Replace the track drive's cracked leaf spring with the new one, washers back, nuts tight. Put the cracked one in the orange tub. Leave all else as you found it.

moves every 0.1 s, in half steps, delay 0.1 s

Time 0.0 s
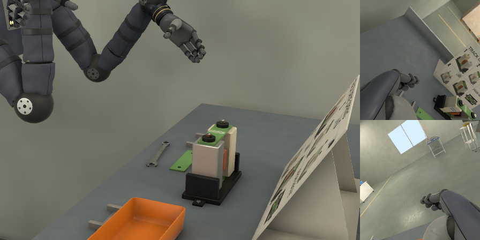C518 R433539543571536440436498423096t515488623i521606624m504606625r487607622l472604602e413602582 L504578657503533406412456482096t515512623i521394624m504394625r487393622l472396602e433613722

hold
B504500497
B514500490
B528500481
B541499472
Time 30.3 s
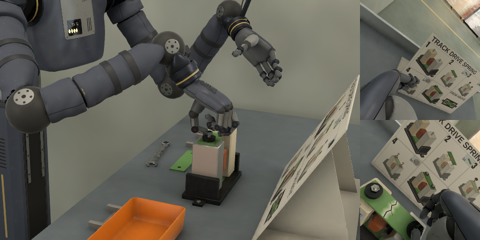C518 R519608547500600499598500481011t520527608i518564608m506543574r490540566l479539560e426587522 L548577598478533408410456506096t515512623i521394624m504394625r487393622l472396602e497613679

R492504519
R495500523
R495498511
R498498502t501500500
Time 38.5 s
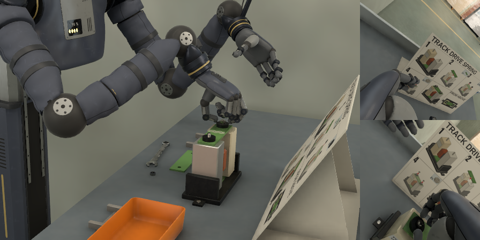C518 R526609572500600500598500481011t518528606i518566608m506543574r490540566l479539559e440595539 L549578598478533408410456506096t515512623i521394624m504394625r487393622l472396602e497613679

R495500521t500501500i500498500m500500499r500500499
R506500538t500503499i500496499m500500497r500500497l500500498e517498514
R514500540500500500500t500504499l501500497
R523502526t500503499i501494497m500500497r500500497
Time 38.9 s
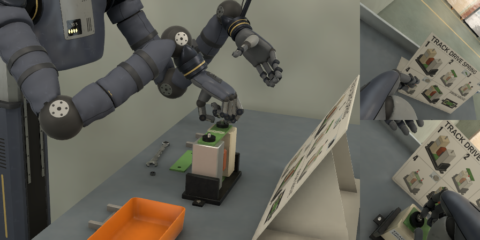C518 R525609573500600500598500480009t518531606i517567608m506544573r490540565l479539559e439595539 L549578597478533408410456506096t515512623i521394624m504394625r487393622l472396602e497613679

R531500501t500502499i501496498m500500497r500500497l501501498
R521500478t500497501i500502501m500500502r500500502l500500502
R507500467m500500502r500501503l500500504
R494500462m500500502r500501503l500499503
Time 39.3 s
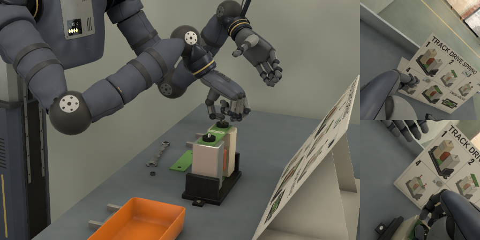C518 R530609575500600500598500481004t518533605i518561606m506543570r490540562l479540556e443594541 L548578598478533408410456506096t515512623i521394624m504394625r487393622l472396602e496613679

R485502458t496498502m500500503r500500502
R473506465t495498502
R464506476t492497501
R475504503t492500499 L498500489
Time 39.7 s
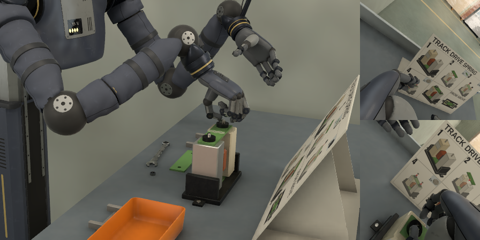C518 R527609571500600499598500481009t523529607i518564607m506543574r490540566l479539559e440594538 L549578599478532408410456506096t515512623i521394624m504394625r487393622l472396602e496613679

R491500531t497501499
R507498544t500501500 L502500509
R515500544i500499500
R526502530 L501500504
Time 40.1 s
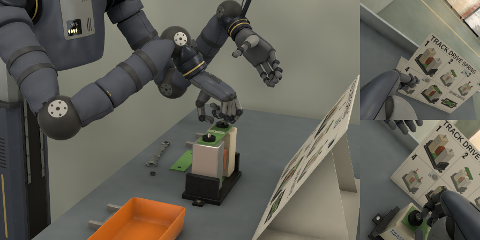C518 R525609572501600500598499479010t516530607i517567609m506543574r490540566l479539559e439596539 L548578597478533408410456506096t515512623i521394624m504394625r487393622l472396602e497613678

R532500503i500497500
R521498478i500499500
R506500464
R494500462i500501500 L498500498
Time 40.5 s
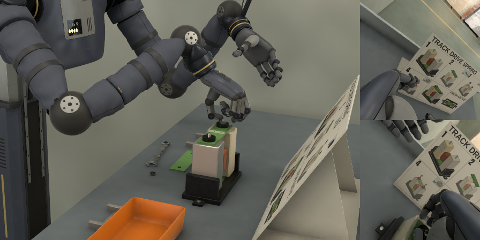C518 R530609575500600500598500480008t518530607i518563608m506543574r490540566l479539559e443594541 L549578598478533408410456506096t515512623i521394624m504394625r487393622l472396602e496613679

R486502460
R474504468t496502499
R469504483t494503498
R477502513t497502499
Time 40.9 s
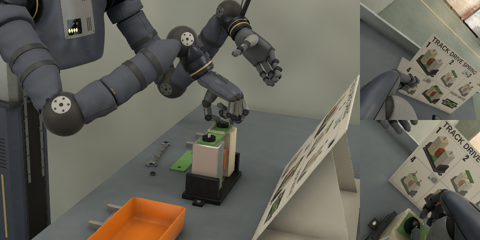C518 R527609569500600499598499480009t520529607i518564608m506543574r490540566l479539559e439595538 L548578598478533408410456506096t515512623i521394624m504394625r487393622l472396602e496613679

R492498535t498501500e509500506
R505500544
R512502546i501494498
R521500525t501500500i502491497 L499498504
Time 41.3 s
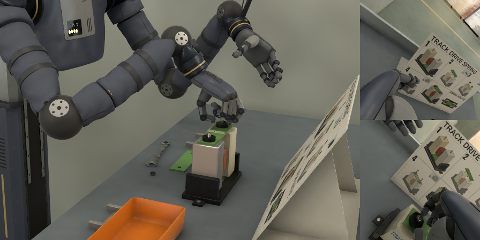C518 R525609573501600500598499480011t517531607i516571610m506543574r490540566l479539559e439595538 L549578597478533408410456506096t515512623i521394624m504394625r487393622l472396602e497613678

R528498502i501492497
R521500478i500498500 L498498498
R507500467i500501501
R496500462
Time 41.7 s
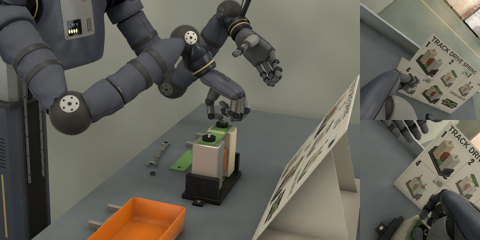C518 R530609575500600500598500481007t518531607i518562607m506543574r490540566l479539559e443594541 L548578598478533408410456506096t515512623i521394624m504394625r487393622l472396602e497613679

R486502460t497501499i500501500
R474502468t495501499
R467504482t493502499 L499502494
R477504511t496502499 L499502494
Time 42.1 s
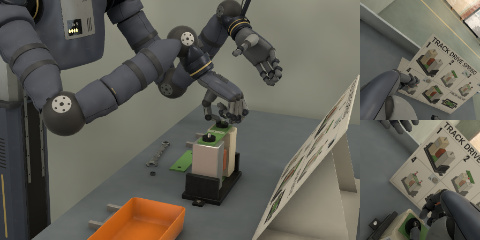C518 R527609570500600499598499480009t520529607i518563608m506543574r490540566l479539559e439594537 L548577598478533408410456506096t515512623i521394624m504394625r487393622l472396602e497613679

R493500533t498501500 L500500502
R507498544
R512500548t501500500
R521500527i502492497 L499498504
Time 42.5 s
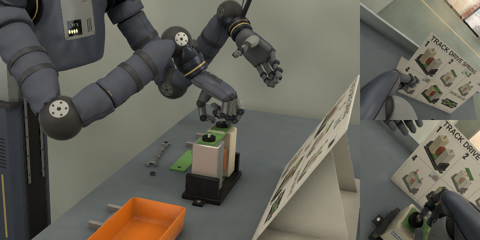C518 R525609573501600500598499480011t517531606i516570610m506543574r490540566l479539559e439596539 L549578597478533408410456506096t515512623i521394624m504394625r487393622l472396602e497613678

R528498502i501492497 L498498502
R521500478i500498499 L498500498
R507500467i500501500
R496500462
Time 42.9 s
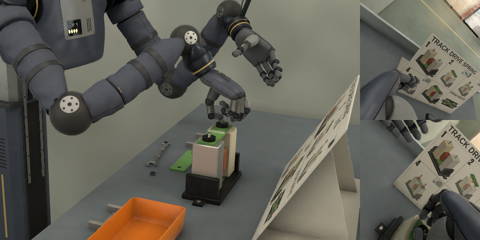C518 R530609575500600500598500480007t518531606i518562607m506543574r490540566l479539559e443594541 L548578598478533408410456506096t515512623i521394624m504394625r487393622l472396602e497613679

R486500460t497501500
R474502468t495502499
R470504485t494503498
R478504516
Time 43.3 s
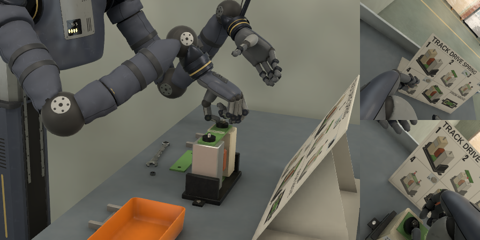C518 R527609569501600499598499480009t519529607i518563607m506543574r490540566l479539559e439595537 L548578598478533408410456506096t515512623i521394624m504394625r487393622l472396602e497613679

R492498535t499500500
R504498546i500499500
R510500547
R521502525i501491497e524490513 L499498504
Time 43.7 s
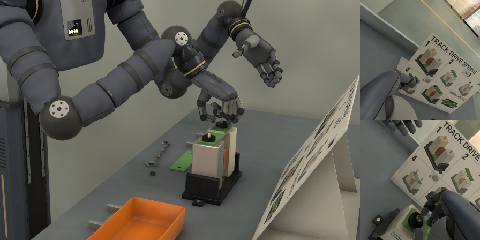C518 R525609573501600500598499480011t517530606i517571610m506543574r490540566l479539559e440596539 L549578597478533408410456506096t515512623i521394624m504394625r487393622l472396602e497613678

R529500500i501492497
R521498478i500498500 L498500498
R507500467i500501501
R496500462
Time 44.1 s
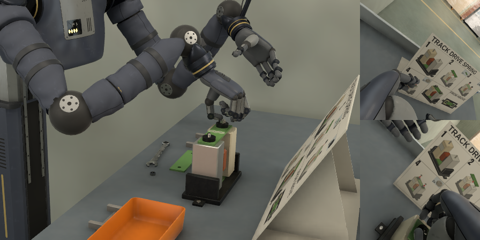C518 R530609575500600500598500481007t517530607i518562607m506543574r490540566l479539559e443594541 L548578598478533408410456506096t515512623i521394624m504394625r487393622l472396602e497613679

R486500460i500501500
R476502468t496503499
R472504490t496503498
R478502518
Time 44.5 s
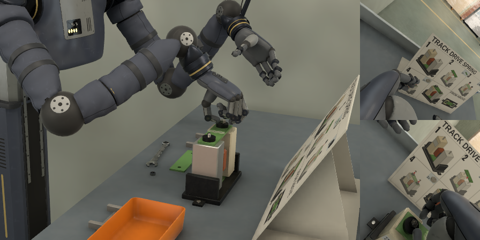C518 R527609569500600499598499480008t518530607i518563608m506543574r490540566l479539559e439594537 L548578598478533408410456506096t515512623i521394624m504394625r487393622l472396602e496613679

R492498535 L499498504
R505498544t500499500
R511502543
R521502525i502491496
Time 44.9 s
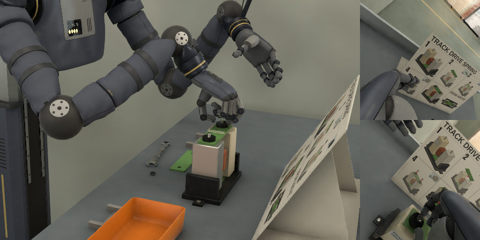C518 R525609573501600500598499480011t517531606i516571610m506543574r490540566l479539559e440595539 L549578597478533408410456506096t515512623i521394624m504394625r487393622l472396602e497613678

R528498502i501492496
R521498480i500498499
R507500467i499501501
R496500462
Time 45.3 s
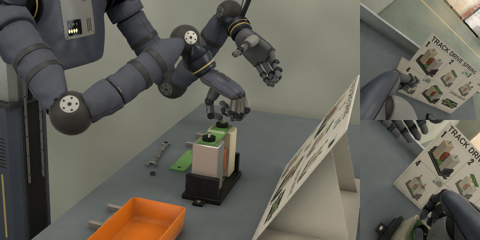C518 R530609575500600500598500480008t517530606i518562606m506543574r490540566l479539559e443594541 L548578598478533408410456506096t515512623i521394624m504394625r487393622l472396602e497613679

R486500460t498502500i500501501
R476502468
R470504489t495504498
R478502518t499501499
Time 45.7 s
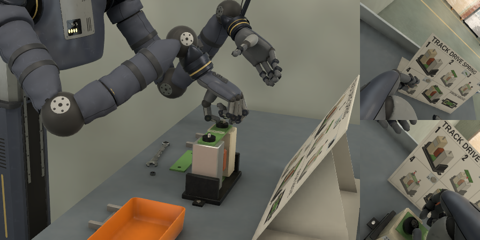C518 R527609569501600499598499480009t518530607i518563608m506543574r490540566l479539559e439594537 L548578598478533408410456506096t515512623i521394624m504394625r487393622l472396602e496613679

R492498535
R505498544
R510500545i501494497
R521500525i501491496 L499498504
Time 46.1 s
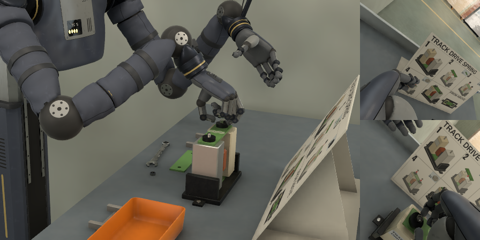C518 R525609573501600500598499480011t517531606i516571611m506543574r490540566l479539559e440596539 L549578597478533408410456506096t515512623i521394624m504394625r487393622l472396602e497613678

R528500504i501492496
R522500495i500498500 L498498498
Ri500501501
hold
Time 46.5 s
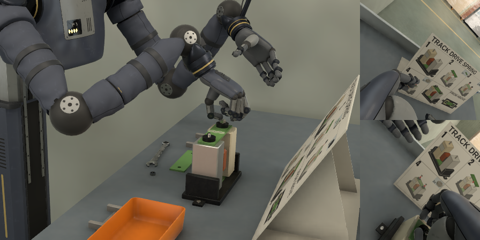C518 R530609576500600500598500480007t517531606i518562607m506543574r490540566l479539559e444595542 L548578598478533408410456506096t515512623i521394624m504394625r487393622l472396602e497613679

hold
R499498485e495494487
R499500469
R495500460
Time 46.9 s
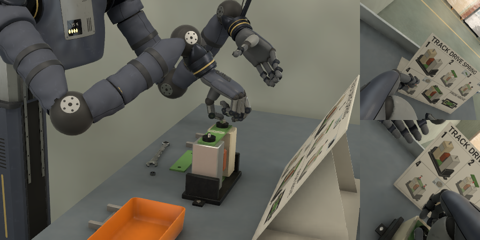C518 R530609575500600500598500480008t517531606i518563608m506543574r490540566l479539559e443594541 L549578598478533408410456506096t515512623i521394624m504394625r487393622l472396602e497613678

R487500458t497500500
R475502466t495500500
R467504480t493502499
R477504511t496502499 L499502494
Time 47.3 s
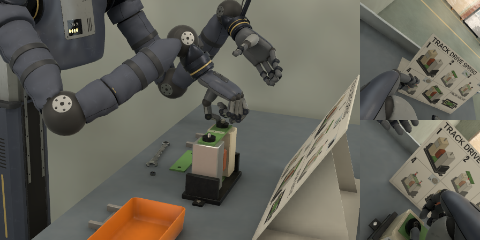C518 R527608570500600499598499480009t520529607i518563608m506543574r490540566l479539559e439594537 L549577598478532408410456506096t515512623i521394624m504394625r487393622l472396602e497613679

R493500533t498501500
R505498544
R514500540
R523500524 L500500502
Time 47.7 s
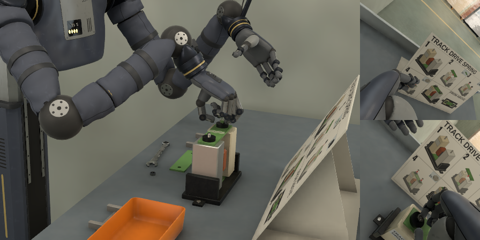C518 R525609573501600500598499480010t517530606i517567609m506543574r490540566l479539559e439596539 L549578597478533408410456506096t515512623i521394624m504394625r487393622l472396602e497613678

R533498501
R523500480
R507500467 L500500498
R495498460
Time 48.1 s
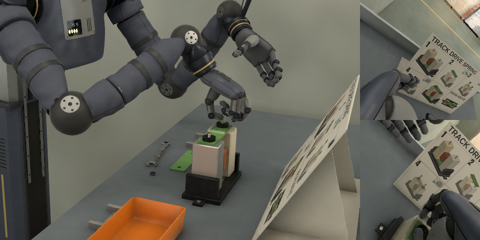C518 R530609575500600500598500481008t517530606i518564608m506543574r490540566l479539559e443594541 L549578598478533408410456506096t515512623i521394624m504394625r487393622l472396602e497613679

R485500458
R476504468
R472504490t496503498
R478502518
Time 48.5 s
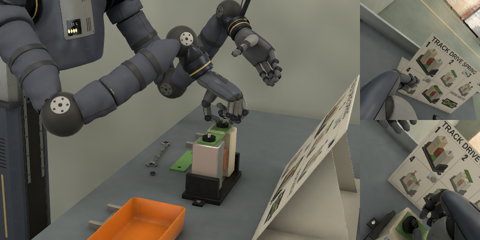C518 R527609569501600499598499480009t518530607i518564608m506543574r490540566l479539559e439595537 L548578598478533408410456506096t515512623i521394624m504394625r487393622l472396602e497613679

R492498535t501500500
R503498540
R512500538
R524500522
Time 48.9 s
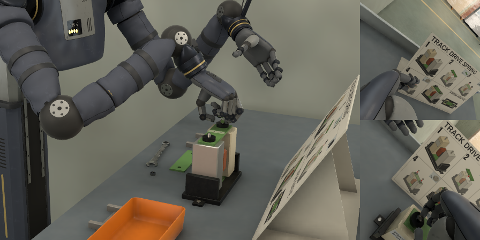C518 R525609573500600500598499480010t518531606i517567609m506543574r490540566l479539559e440596539 L549578597478533408410456506096t515512623i521394624m504394625r487393622l472396602e497613678

R533498501i500498499
R523500480e508486493
R507500467
R494500462t499500500i500500501
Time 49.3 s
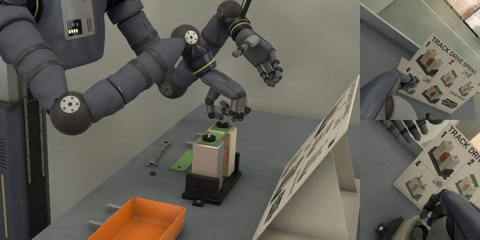C518 R530609575500600500598500480008t518530606i518563607m506543574r490540566l479539559e443594541 L549578598478533408410456506096t515512623i521394624m504394625r487393622l472396602e497613679

R485500458
R476502470
R471502492t495503498
R478502518t499501499i500500499
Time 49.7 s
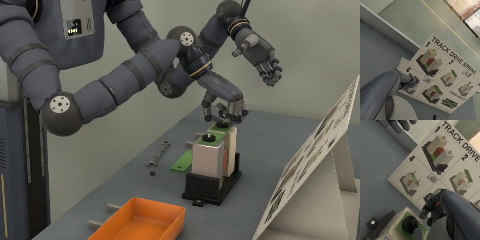C518 R527609569501600499598499480009t518530607i518564608m506543574r490540566l479539559e439594537 L548578598478533408410456506096t515512623i521394624m504394625r487393622l472396602e497613679

R493498533
R505498544t501500500
R511500543i501493497
R519500525i502491497
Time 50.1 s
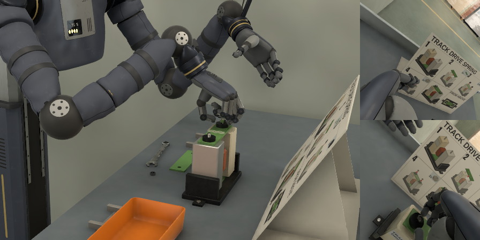C518 R525609573501600500598499480011t517531606i516570610m506543574r490540566l479539559e440595539 L549578597478533408410456506096t515512623i521394624m504394625r487393622l472396602e497613678

R529498500i501496499
R523500479i500500501
R509500467
R496500462
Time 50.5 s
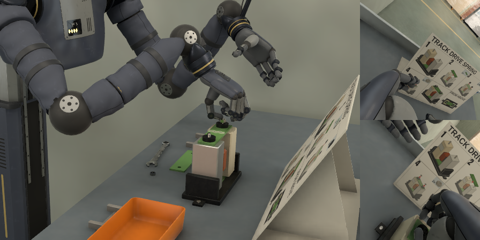C518 R530609575500600500598500480007t518530606i518562607m506543574r490540566l479539559e443594541 L549578598478533408410456506096t515512623i521394624m504394625r487393622l472396602e497613679

R486500460i500501500
R476500468
R472502490t495503498 L501502494
R478502518t499501500
